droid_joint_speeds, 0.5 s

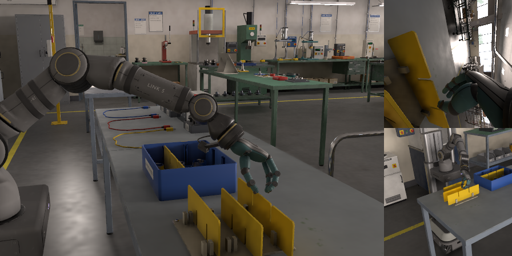R joints -9 45 -34 74 6 22 -22, 646 -196 101, -1 -54 -84, 100 0 -1, 16, tips 13 25 104, 18 54 105, 3 54 106. Torso joints 516. Base. Camera 273 -958 416, 27 94 -21, 96 -27 -1

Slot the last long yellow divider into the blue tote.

[-0.01, 0.06, 0.00, 0.05, 0.00, -0.12, 0.04, 0.79, 0.000, 0.000, 0.000, 0.000, 0.000, 0.000, 0.000, 0.000, 0.000, 0.000, 0.000, 0.000, 0.000]
